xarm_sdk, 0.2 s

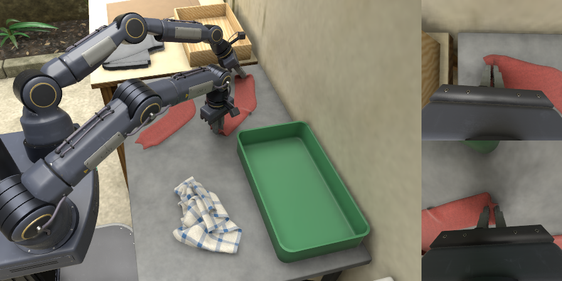R 587 151 834, 5 2 -100, -87 -49 -5, 13. L 759 428 837, 57 -10 -82, -11 -99 4, 5. Base. Camera 356 -705 1714, 16 67 -73, 97 -23 0
right.set_servo_cartesian([587.3, 151.5, 833.8, -177.0, 0.0, -60.9])
right.set_gripper_position(99)
left.set_servo_cartesian([759.1, 428.1, 837.5, 176.9, -35.2, -4.5])
left.set_gripper_position(38)
base.move(0.0, 0.0, 0.0)

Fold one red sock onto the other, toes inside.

right.set_servo_cartesian([591.7, 154.1, 831.8, -174.5, 0.3, -60.9])
right.set_gripper_position(48)
left.set_servo_cartesian([759.7, 424.4, 835.9, 174.3, -35.3, -4.5])
left.set_gripper_position(48)
